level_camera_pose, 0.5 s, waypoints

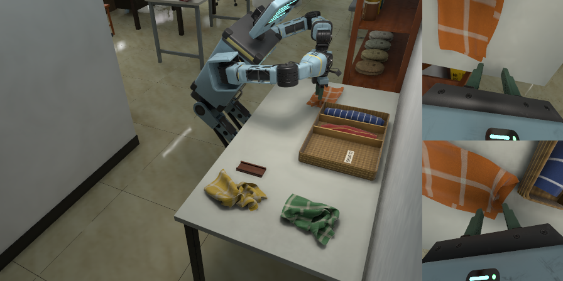R 523 966 1651, 0 100 0, 2 0 -100, 43. L 571 927 1860, 0 100 0, -88 0 47, 40. Base. Camera 1825, -4 60 80, 100 7 0
R631741663500600500502500400043 L643732715500600500412500547040 B500500500

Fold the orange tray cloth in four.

R629745663500600500558501419040 L648740707500600500412500547037
